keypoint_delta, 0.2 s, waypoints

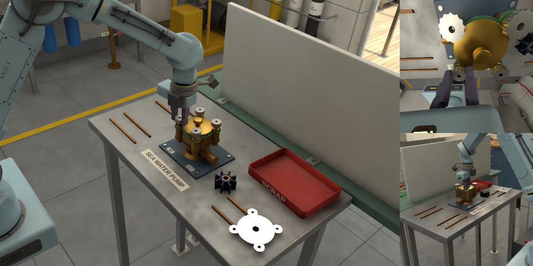R -19 601 851, 0 100 0, 76 0 -65, 25. Base. Camera 717, 3 60 80, 100 -4 0

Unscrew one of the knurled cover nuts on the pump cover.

R502499511500500462502500534 B500500500
